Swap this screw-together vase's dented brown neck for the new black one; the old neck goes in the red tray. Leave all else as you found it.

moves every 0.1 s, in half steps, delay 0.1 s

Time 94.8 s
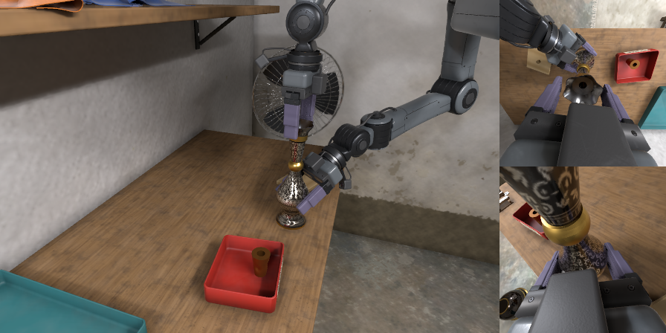C527 R526610413428558462453500588079e645559472 L529566415500600500467500406076e515461351

L500500500500396500500
L500500498500396502500
L500500500500396502500e497518495
L500500500500396500500e498510498
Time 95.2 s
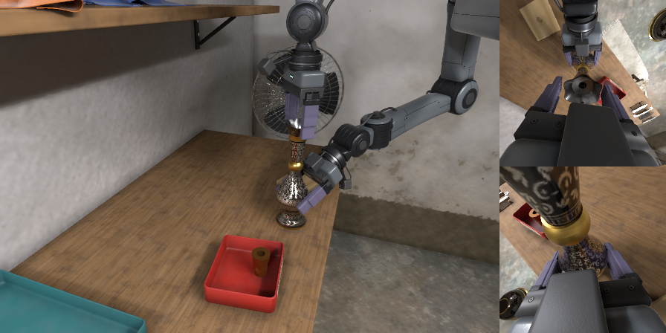C527 R526610413428558462453500588079e645559472 L529566415500600500545500411076e514467349

L498500500500396500500e500494500
L498500500500398500500
L500500500498398500500e500506502
L500500500500396500500e503492507
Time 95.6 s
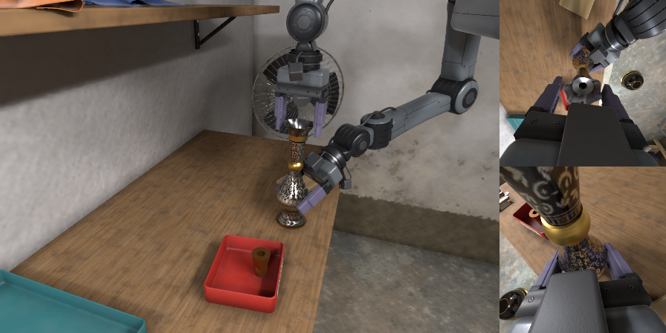C527 R526610413428558462453500588079e645559472 L529566415500600500595500470076e514467349

L500500500500396500500
L498500498500396500500e499508496
L498500500500396500500e500492500
L498500500500404500500
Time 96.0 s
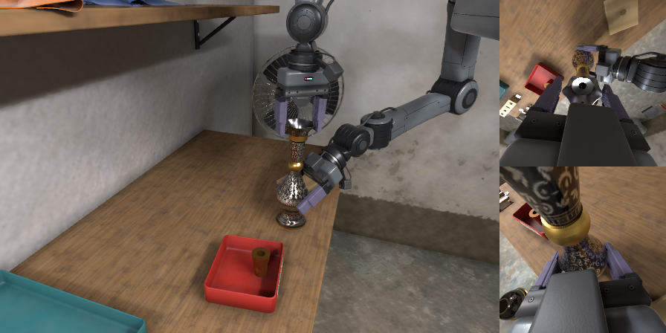C527 R526610413428558462453500588079e645559472 L529566415500600500588500547076e514466349

L500500500500440500500
hold
hold
hold
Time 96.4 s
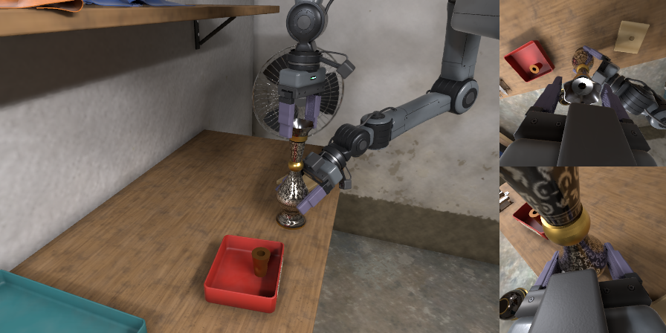C527 R526610413428558462453500588079e645559472 L529566415500600500573500569076e514468349

L500500498500504500460
L500500500500508500460e501492504
L498500500500516500460
L498500500500528500460
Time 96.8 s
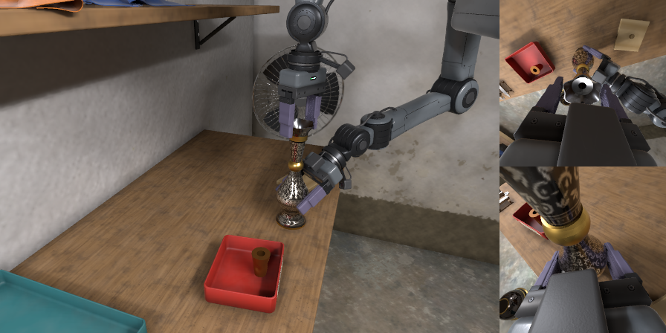C527 R526610413428558462453500588079e645559472 L529566415500600500577500564063e514467349

L500500500500558500490
L500500500500588500490e504478509
L498500500500602500490
L498502500500604500500
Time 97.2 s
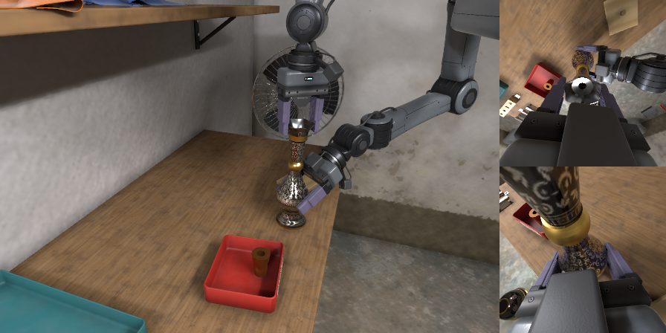C527 R526610413428558462453500588079e645559472 L529566415500600500600500509062e515463351

L498502500500604500500e505476513
L498502500500604500500
L498502500500602500500
L500502500500604500500e507478516
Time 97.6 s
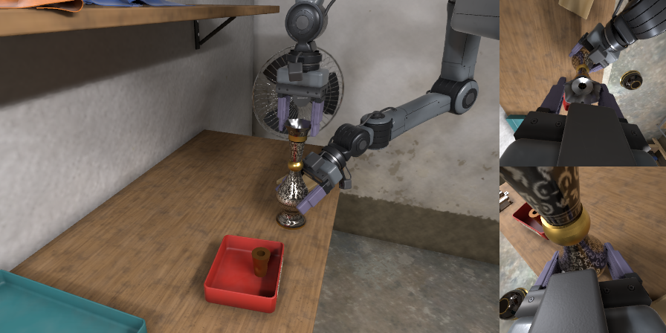C527 R526610413428558462453500588079e645559472 L529566415501600500577499436062e516458353

L498502500502604500500
L498502500502604500500e509474514
L498502500500604502500
L500502500500604500500
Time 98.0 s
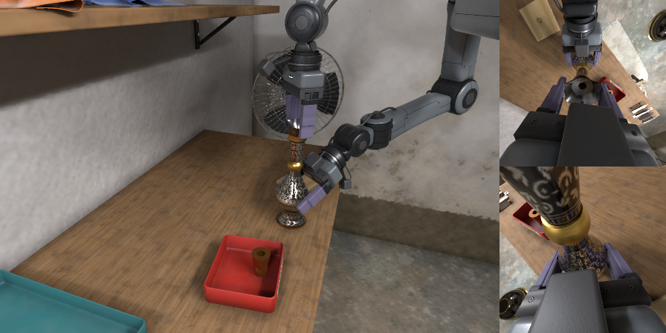C527 R526610413428558462453500588079e645559472 L529566415500600499507499400062e518452356

L500502500500604500500e509476514
L498502500502602500500
L498502502500604500500e512474519
L498502502500604500500
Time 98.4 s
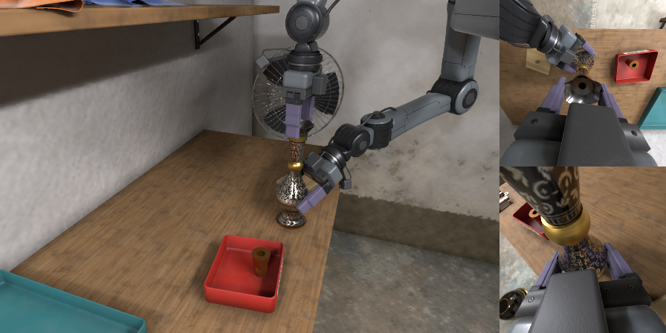C527 R526610413428558462453500588079e645559472 L529566415500600500434500425062e520447359

L500502502500604500500
L500502500500604500500e503494505
L500502502500604500500
L500502502500604500500e498502500
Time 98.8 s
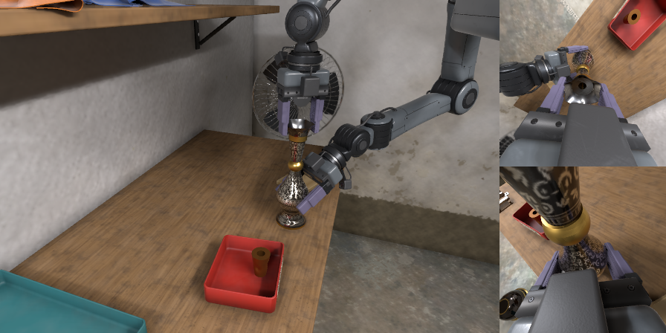C527 R526610413428558462453500588079e646559472 L529566414500600500400500496062e522444362

L500502502500604500500
L498502502500604498500e497506497
L500502502500604498500
L500502500500602498500e498502498
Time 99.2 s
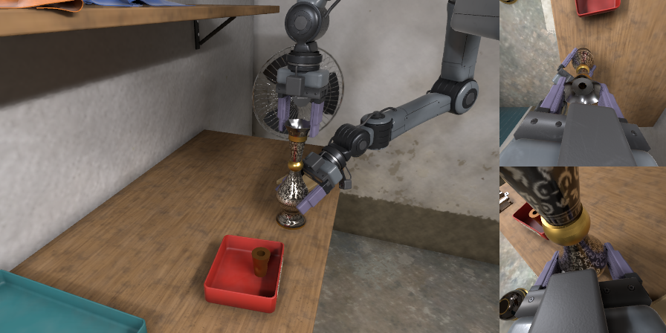C527 R526610413428558462453500588079e645559472 L529566415500600500427500569062e522444362

L500502500500602500500e498504500
L500502500500596500500
L500500502500560498500
hold
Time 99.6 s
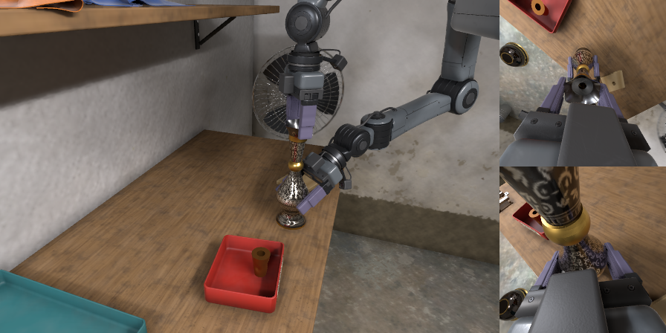C527 R526610413428558462453500588079e645559472 L529566415500600500483500599062e522443362

L500500500500504500500
hold
hold
L500500500500496500514
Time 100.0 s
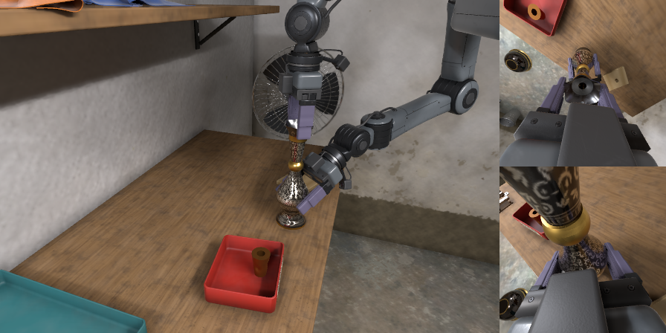C527 R526610413428558462453500588079e645559472 L529566415500600500485500599062e523443362

L500500502500492500500
L500500502500484500500
L500500500500472500500
L500500500500440500500
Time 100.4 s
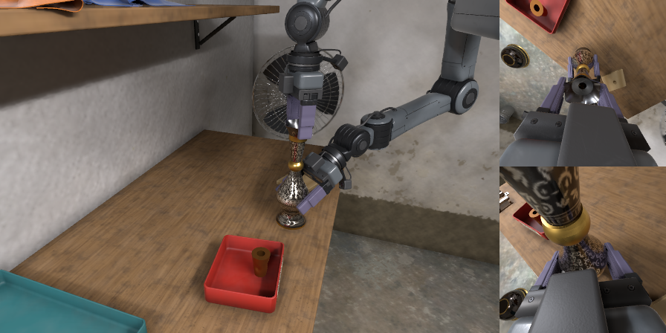C527 R526610413428558462453500588079e645559472 L529566415500600500472500596070e522444362

L500500500498408500500
L498500500498394500500
L498500500500392500500e489524483
L500500498500392502500
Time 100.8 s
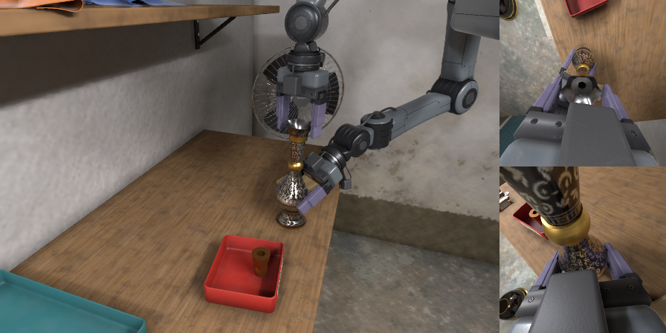C527 R526610413428558462453500588079e645559472 L529566415501600500414501550076e519449358

L500500498500392502500
L498500500500392500500
L498500500500392500500
L500500500500394500500e494522490
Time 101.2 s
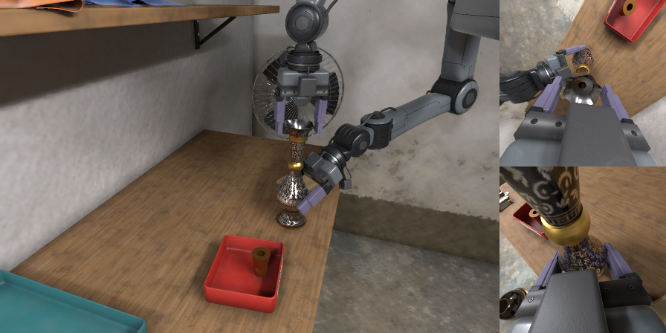C527 R526610413428558462453500588079e645559472 L529566415500600500405500470076e517456354

L500500500500394500500
L500500500500392500500
L498500500498392500500
L500500500498392500500e497520497
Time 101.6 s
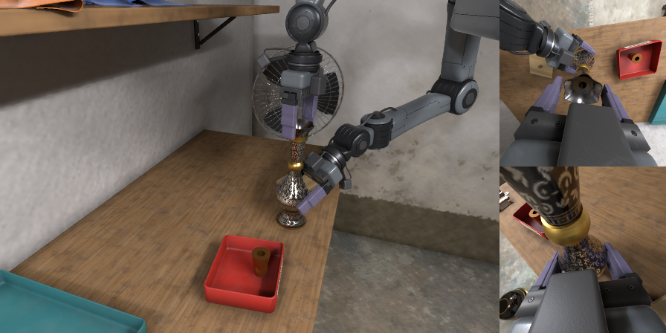C527 R526610413428558462453500588079e645559472 L529566415501600500457500410076e515461352

L500500500500392502500
L498500500500392502500
L498500498500392500500
L500500498500392500500e497520493
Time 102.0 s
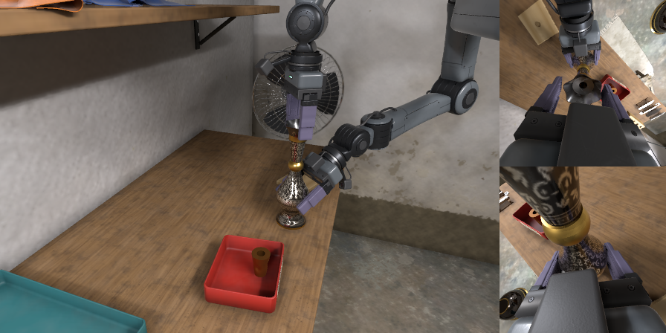C527 R526610413428558462453500588079e645559472 L529566415500600500538500408076e514466349

L500500500500392500500e501502504
L498500502500392500500e501494504
L498500500500392500500
L500500498498392500500e498502498
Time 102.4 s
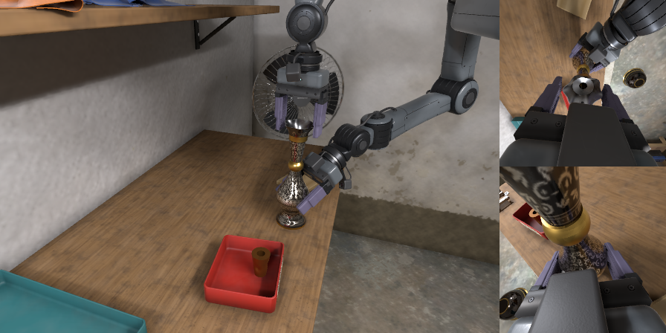C527 R526610413428558462453500588079e645559472 L529566415500600500594500466076e514468349

L500500500498394500500e500494502
L500500502500392500500
L500500500500400500500e499514496
L500500498500438500500
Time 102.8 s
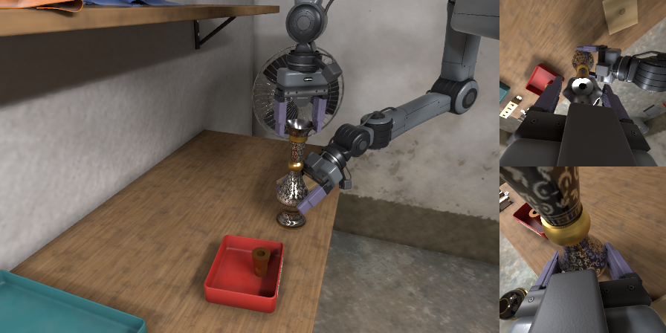C527 R526610413428558462453500588079e645559472 L529566415501600500590500544076e514469349

hold
hold
L498500500500500500500
L498500500500500500481
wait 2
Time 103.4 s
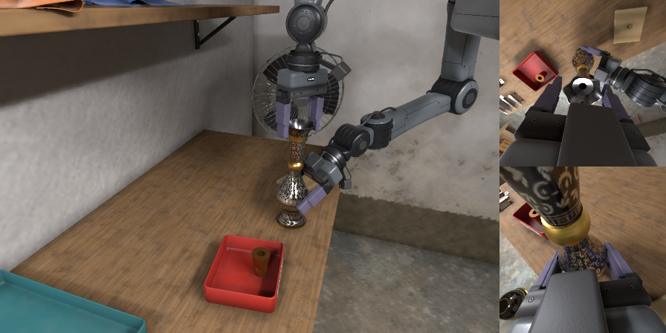C527 R526610413428558462453500588079e645559472 L529566415500600500585500552076e514469349

hold
hold
hold
L500500500500502500500
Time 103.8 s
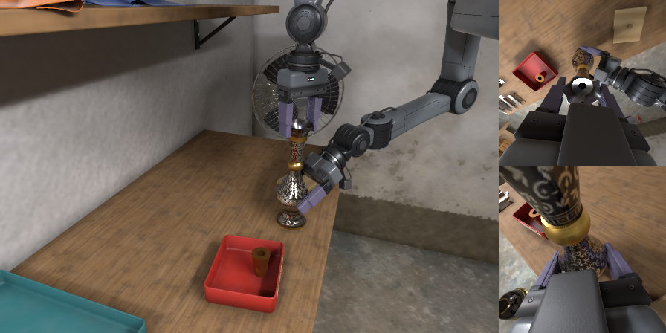C527 R526610413428558462453500588079e645559472 L529566415500600500585500552063e514469349

L500500500500514500500
L500500500500532500500
L498500500500562500500
L498500500500588500500
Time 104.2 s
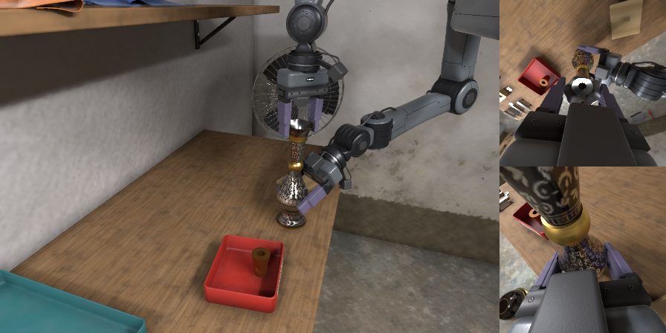C527 R526610413428558462453500588079e645559472 L529566415500600500596500527063e514468349

L498500500500598500500e504476511
L500500500500600500500
L500500500500600500500
L500500500500600500500e504476509
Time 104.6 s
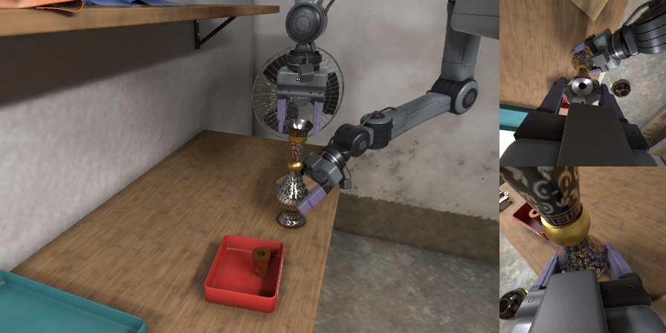C527 R526610413428558462453500588079e645559472 L529566415500600500588500453063e515463351

L498500500500600500500
L498500500500600500500
L498502500500600500500e506474511
L498502500500600500500
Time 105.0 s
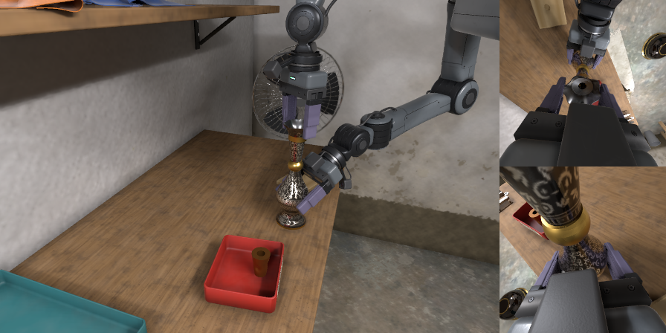C527 R526610413428558462453500588079e645559472 L529567415500600500531500405063e516458353

L498502500500600500500
L498502500500600500500e507476514
L500502500500600500500
L500502500500600500500
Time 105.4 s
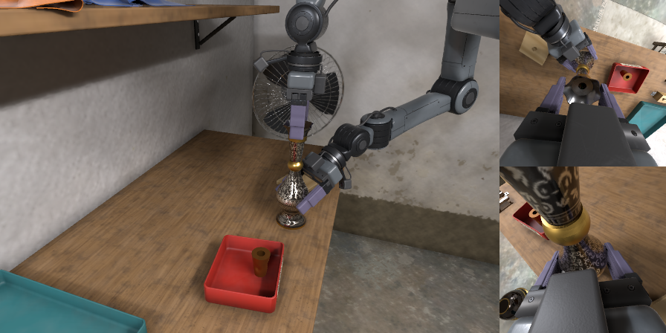C527 R526610413428558462453500588079e645559472 L529567415500600500456500410063e518453356

L500502500500600500500e511474517
L498502502500600500500
L498502502500600500500
L500502502502600500500
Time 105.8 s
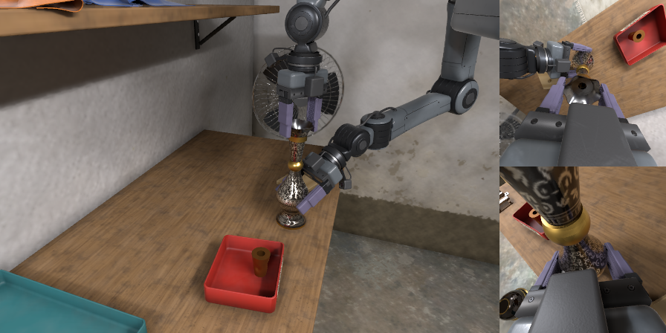C527 R526610413428558462453500588079e645559472 L529567414500600499406500466063e520447359

L500502502502600500500e514474519
L500502502500600500500e506490510
L500500502500600500500
L500500502500600500500e500500502
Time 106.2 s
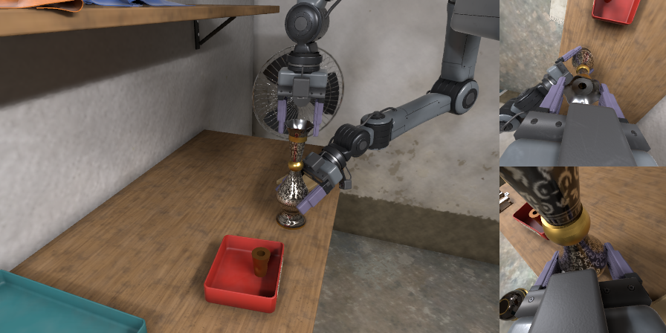C527 R526610413428558462453500588079e646559472 L529567414500600500409500541063e522444362

L500500502500600500500e498504500
L500500502500598498500
L500500502500586498500e498504500
L500500500500572500500
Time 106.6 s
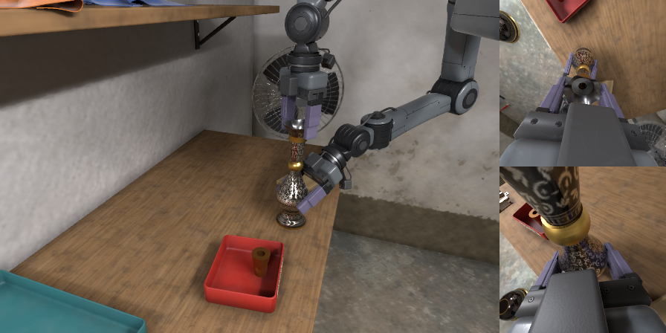C527 R526610413428558462454500589079e646559472 L529567415500600500458501591064e522444362

L498500500500558500504
L500500502500540500504
L500500502500520500500
L500500500500510500500
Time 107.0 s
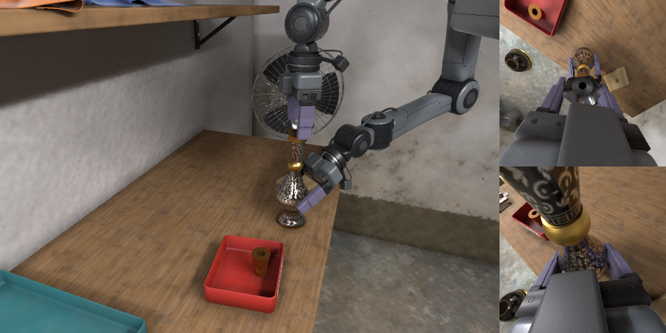C527 R526610413427558463455500589079e646559472 L529567414500600499487501599063e522443363

hold
hold
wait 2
L500500502500510500492
L500500502500518500500
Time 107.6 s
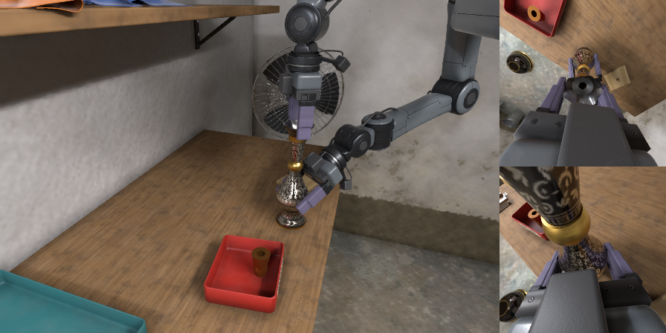C527 R526610413427558463455500589079e646559472 L529567414500600499489501599062e522443363

L500500502502530500500
L500500502502540500500
L500500502500538500500
L500500500500528500500
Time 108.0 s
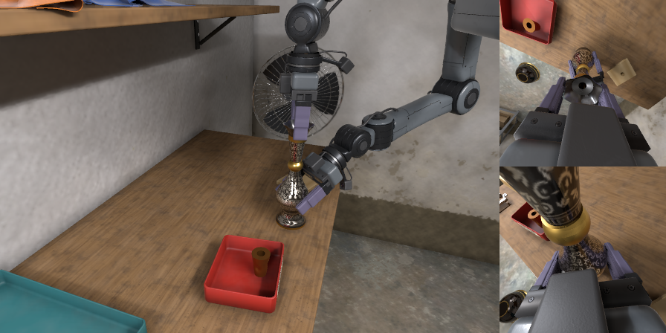C527 R526610413427558463455500589079e646559472 L529567415500600500512500599064e523442364

L500500500500516500500
hold
hold
R498500500500498500515 L500500502500502500531
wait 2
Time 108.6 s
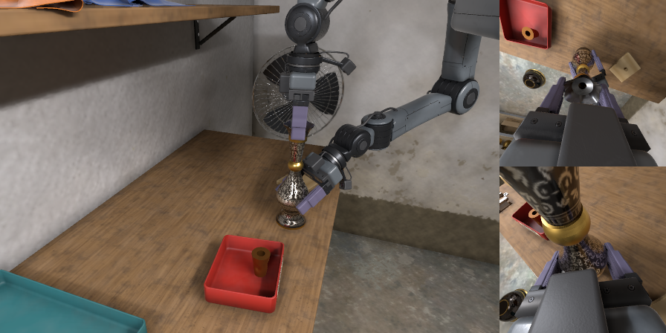C527 R526610413427558462454500589079e646559472 L529567415500600500518500598063e524441364

hold
hold
R500500500500498500500
hold
